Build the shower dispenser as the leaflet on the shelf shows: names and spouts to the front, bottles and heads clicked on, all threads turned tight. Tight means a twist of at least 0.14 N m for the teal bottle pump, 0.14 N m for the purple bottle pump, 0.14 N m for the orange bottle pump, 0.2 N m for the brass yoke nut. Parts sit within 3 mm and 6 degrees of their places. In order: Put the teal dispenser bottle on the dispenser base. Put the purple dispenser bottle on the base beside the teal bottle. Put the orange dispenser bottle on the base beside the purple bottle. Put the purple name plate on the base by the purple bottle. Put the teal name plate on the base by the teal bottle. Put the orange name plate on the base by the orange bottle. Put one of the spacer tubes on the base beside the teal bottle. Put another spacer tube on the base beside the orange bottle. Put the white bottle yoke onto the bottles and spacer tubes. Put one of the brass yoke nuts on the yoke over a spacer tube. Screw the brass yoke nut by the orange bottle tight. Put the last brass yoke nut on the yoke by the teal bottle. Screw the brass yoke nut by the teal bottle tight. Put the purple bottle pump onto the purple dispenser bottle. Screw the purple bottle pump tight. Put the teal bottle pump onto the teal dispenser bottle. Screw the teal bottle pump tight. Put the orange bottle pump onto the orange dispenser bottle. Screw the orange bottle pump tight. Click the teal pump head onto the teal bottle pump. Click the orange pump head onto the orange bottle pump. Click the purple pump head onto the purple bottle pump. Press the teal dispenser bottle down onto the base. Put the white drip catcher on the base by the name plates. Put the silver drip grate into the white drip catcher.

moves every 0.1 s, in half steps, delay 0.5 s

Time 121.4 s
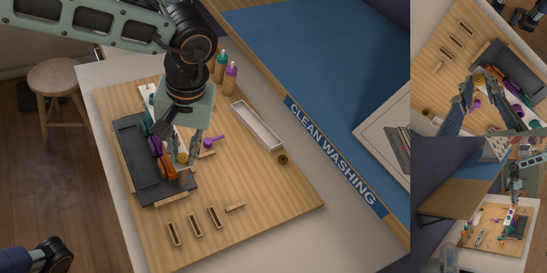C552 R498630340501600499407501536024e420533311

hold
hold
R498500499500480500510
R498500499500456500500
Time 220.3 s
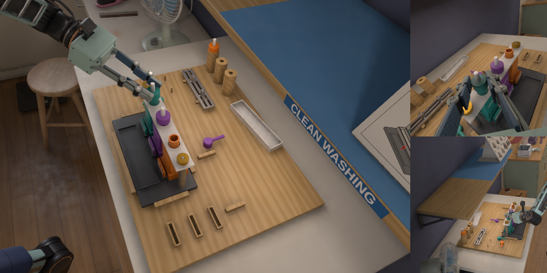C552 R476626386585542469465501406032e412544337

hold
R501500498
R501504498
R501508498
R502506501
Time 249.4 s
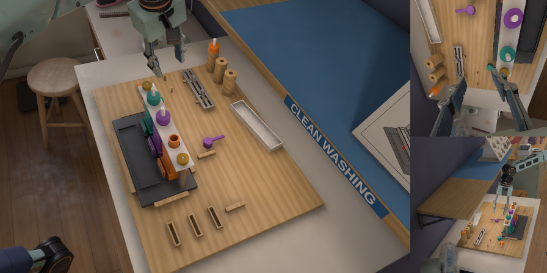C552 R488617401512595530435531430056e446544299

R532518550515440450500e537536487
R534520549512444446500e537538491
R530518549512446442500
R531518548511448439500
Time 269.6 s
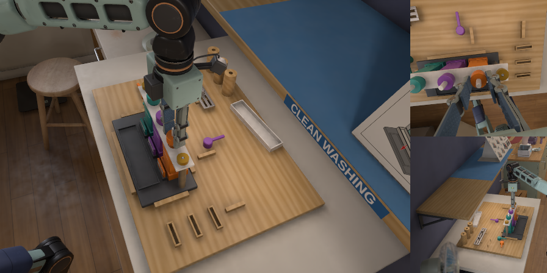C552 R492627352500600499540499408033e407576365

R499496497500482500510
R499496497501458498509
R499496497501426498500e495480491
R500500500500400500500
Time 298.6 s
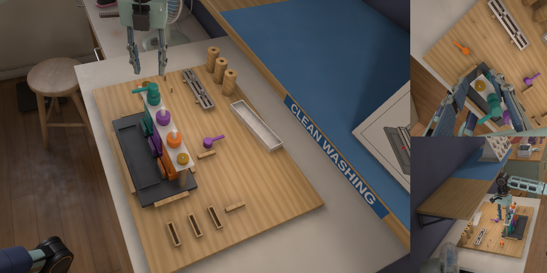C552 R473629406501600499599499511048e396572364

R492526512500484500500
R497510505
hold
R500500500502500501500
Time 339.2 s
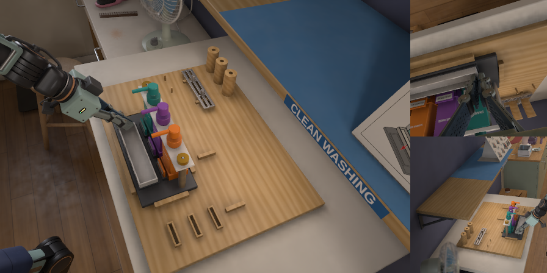C552 R459655382553581524458500591001e396530316

R500500500500500500540
R500500500500500500540
R500500500500500500540
R500500500500500500540
R500500500500500500540
R500500500500500500540
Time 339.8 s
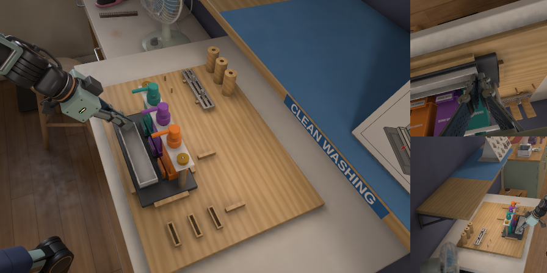C552 R459655382553581524458500591002e396530316

R500500500500500500540
R500500500500500500530
hold
hold
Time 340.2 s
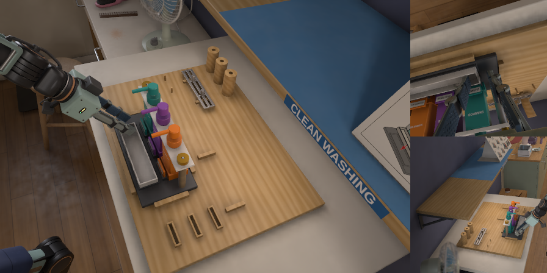C552 R459655382553581524458500591052e396530316

R496494498
R489484495
R478464490
R466436488
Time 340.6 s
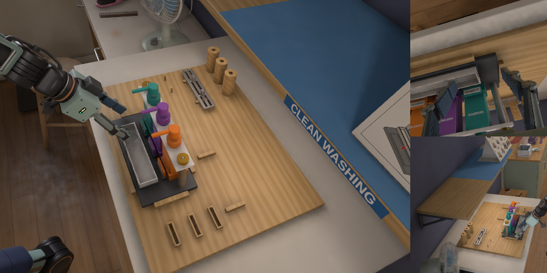C552 R459655382553581524458500591104e396530316

R463414498
R470400521499500502500
R488400549498500504500
R508408572497500505500
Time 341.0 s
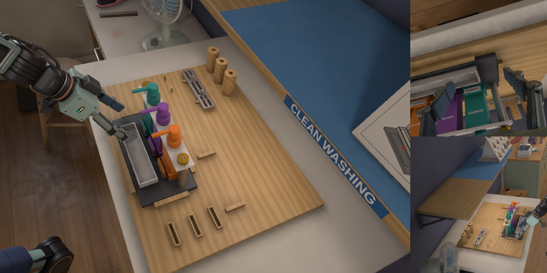C552 R457652381553581524458500591104e395528311

R530428587497500507500
R552456591497500507500
R574486588497500505500
R589514578497500505500
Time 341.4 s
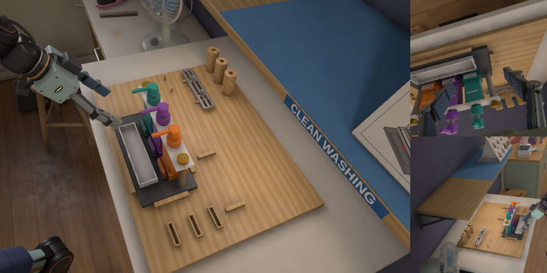C552 R450630385553582524458500591104e393525297

R595538565497500505500
R598554555499500506500
R595564547500498504500
R596570541500498504500e561558567
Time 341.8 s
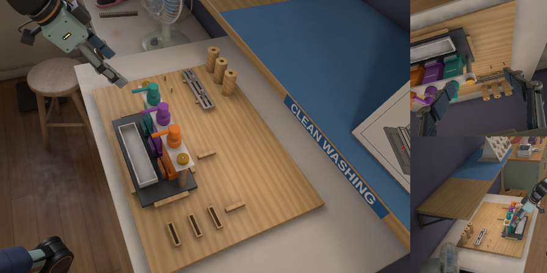C552 R460620403548585521459501591104e397529312

R591570536500500504500
R584566533500500504500
R569554526501500503500
R550538517501500503500
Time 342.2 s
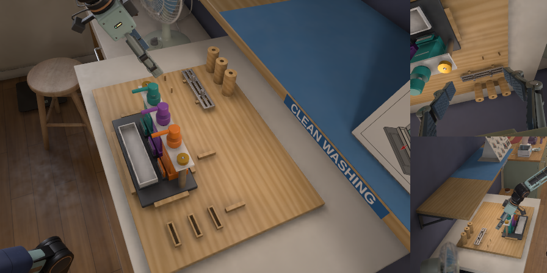C552 R481630416543588519459501591104e410540331

R524520509
R510508502
hold
hold
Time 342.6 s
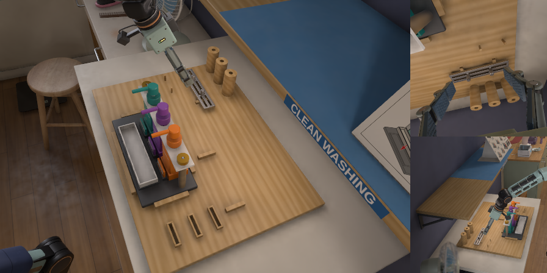C552 R499644423539590517459501591104e424554342

hold
R505508503
R509518504499500497500
R513528506
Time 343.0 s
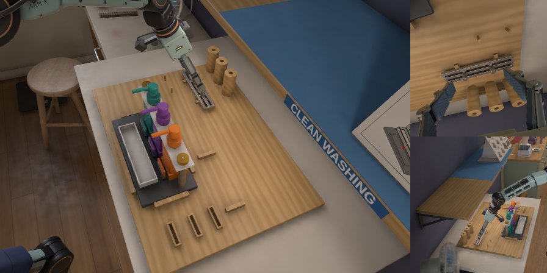C552 R502647424539590518459500591104e427557344

R514532507
R514528504
R510522502
R505510503
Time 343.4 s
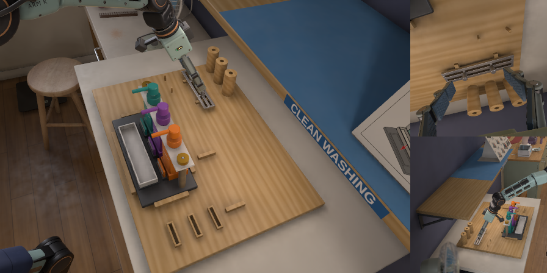C552 R503648425540590517459501591104e427558344

R501504503
hold
hold
R500500500500500500468
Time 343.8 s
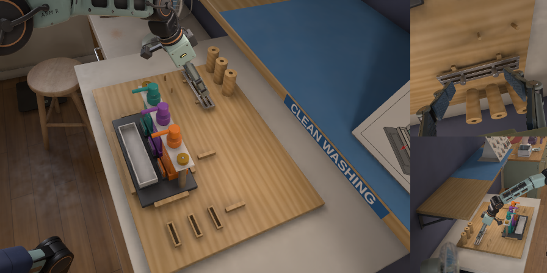C552 R506654426540590517459501591104e430562347

hold
hold
hold
hold
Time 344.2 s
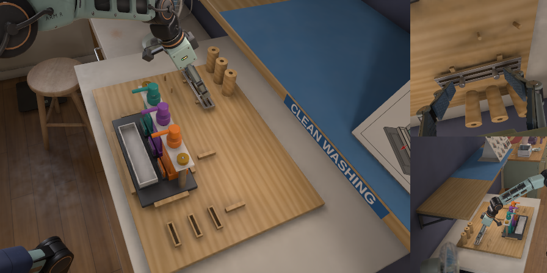C552 R506655426540590517459501591104e430563347

hold
hold
hold
R501498498
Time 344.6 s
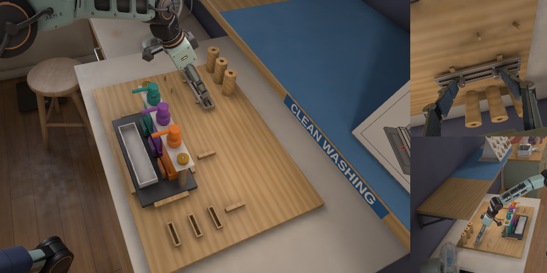C552 R506655426540590517459501591081e430563347

R499492497
R497482496
R489470481
R478460463
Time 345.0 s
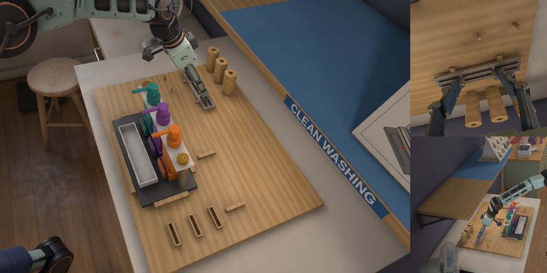C552 R506655426540590517459501591080e430563347

R466444442
R457434427
R453424416
R453422416
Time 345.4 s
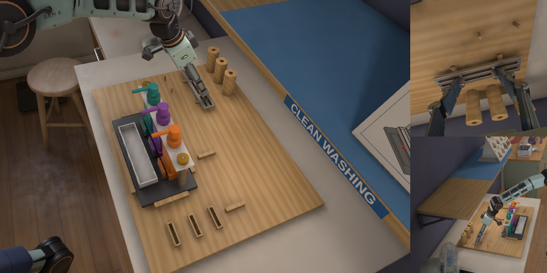C552 R506652425540590517459501591080e429559345

R462416422
R472410427
R476408433
R475416442
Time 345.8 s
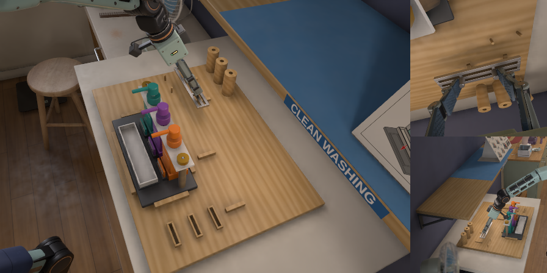C552 R498640412540590518458500591080e420543331

R464438463
R446454483
R418462496
R400462501
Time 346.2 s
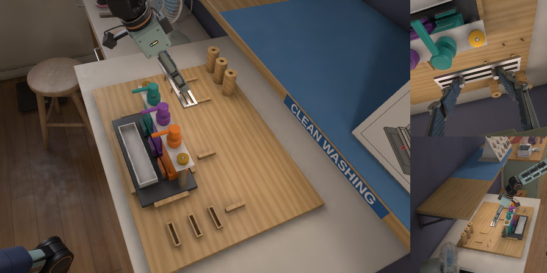C552 R490621395540590518458500591080e411531314

R406470502
R422486501
R437516492
R449544482
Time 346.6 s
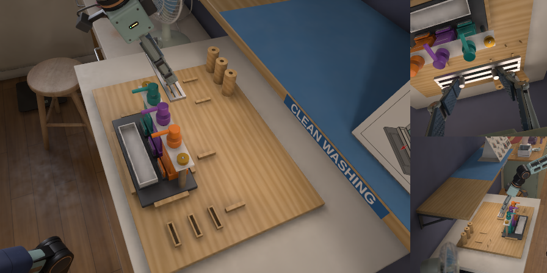C552 R480609388540590518459501591080e403527304

R467558476
R484564468499500502500
R508570455
R530580441
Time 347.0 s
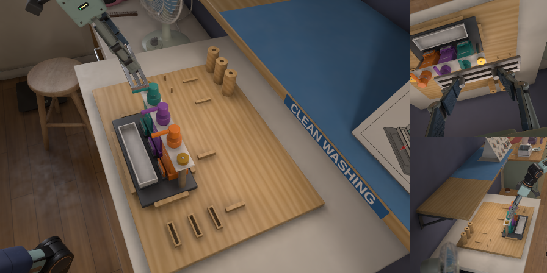C552 R461604388540590518459501591080e396525297

R542586434
R544588430
R539582436
R533572445
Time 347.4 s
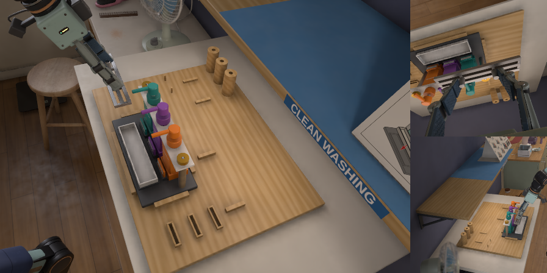C552 R456619381540590517459501591080e395525294

R525550461
R516530475500502500500
R506514487
hold
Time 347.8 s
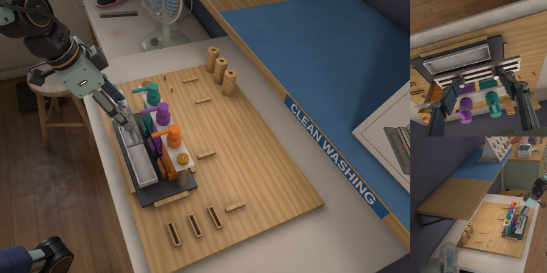C552 R464636368539590518458500591080e397525294

hold
hold
hold
R500504500500498500500
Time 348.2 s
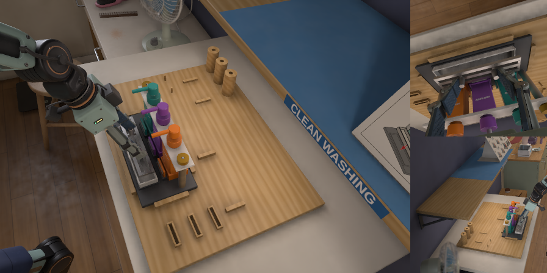C552 R468646361539590518459500591080e400526297

R500508500
R500510500500498500500
R500510500
R500512500
R498512499
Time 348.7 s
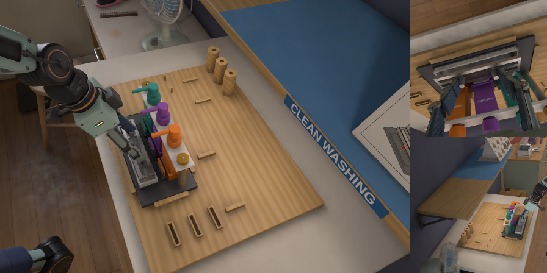C552 R468647360539590518459500591080e400526297

R498510499
R500510500
R500512500
R500512500
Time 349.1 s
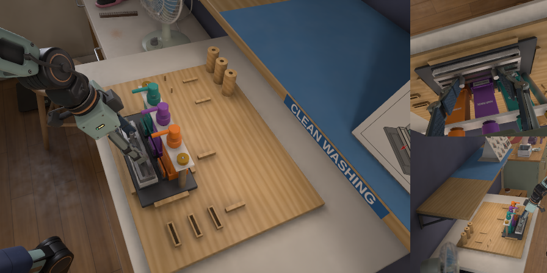C552 R468649360539590518458500591080e401526298

R500508500
R500506500
R500504500
R500500500
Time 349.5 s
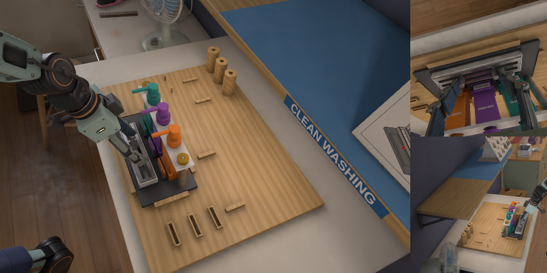C552 R468652360539590518458500591080e402526300

hold
hold
hold
hold
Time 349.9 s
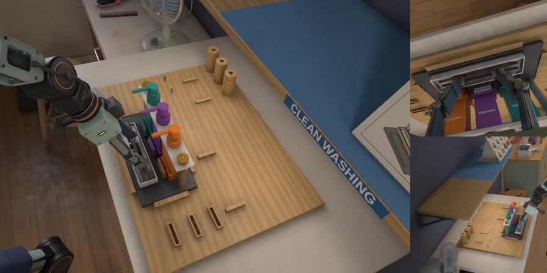C552 R468653360539590518458500591080e402527301

hold
R500500500500500500515
hold
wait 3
R496490498
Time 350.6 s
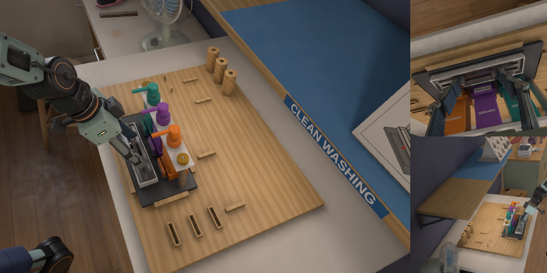C552 R468653360539590518458500591080e402527301

R491478496
R481462493
R470454493498500504500
R447450499494500513500
